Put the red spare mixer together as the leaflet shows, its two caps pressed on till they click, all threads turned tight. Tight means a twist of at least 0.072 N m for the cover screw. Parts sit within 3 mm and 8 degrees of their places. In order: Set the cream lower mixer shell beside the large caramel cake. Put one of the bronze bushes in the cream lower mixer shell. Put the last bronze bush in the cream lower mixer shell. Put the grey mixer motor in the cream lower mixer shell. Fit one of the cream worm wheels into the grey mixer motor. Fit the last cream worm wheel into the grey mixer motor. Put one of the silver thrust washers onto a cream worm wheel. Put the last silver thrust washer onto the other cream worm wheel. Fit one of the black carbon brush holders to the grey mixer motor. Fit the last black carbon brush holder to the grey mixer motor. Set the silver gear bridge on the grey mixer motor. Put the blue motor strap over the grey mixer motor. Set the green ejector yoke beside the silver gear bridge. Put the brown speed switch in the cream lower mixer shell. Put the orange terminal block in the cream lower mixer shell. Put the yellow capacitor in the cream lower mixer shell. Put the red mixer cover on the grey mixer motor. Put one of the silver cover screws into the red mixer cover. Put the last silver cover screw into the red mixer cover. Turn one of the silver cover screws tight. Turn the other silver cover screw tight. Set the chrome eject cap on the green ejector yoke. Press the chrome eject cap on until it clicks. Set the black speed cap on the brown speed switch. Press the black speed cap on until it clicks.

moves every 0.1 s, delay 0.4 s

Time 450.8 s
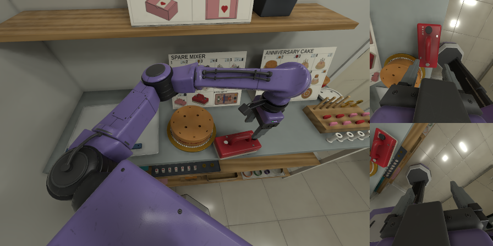C555 R606566254500600500586500449094e620550181 L561607318501600501509501400060e480566335 E531555

hold
hold
hold
hold
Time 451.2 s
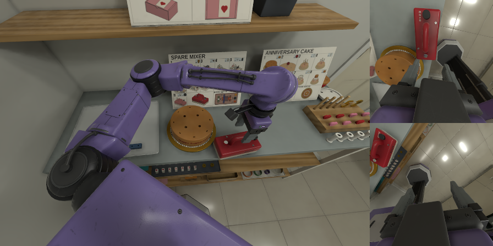C555 R606566254500600500586500448094e620550181 L552607314501600501509500400060e473565338 E531555

hold
hold
hold
hold
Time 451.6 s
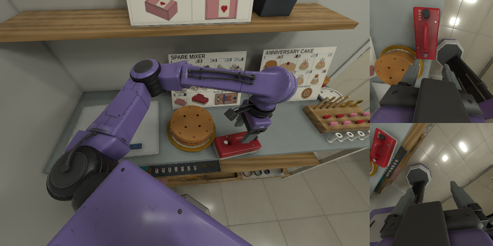C555 R606567254500600500586500448094e620550181 L552607314500600500509500400060e472565338 E531555

hold
hold
hold
hold
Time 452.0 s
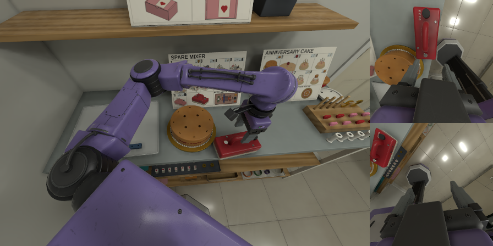C555 R606567254500600500586500448094e620550181 L552607314500600500509500400060e472565338 E531555

hold
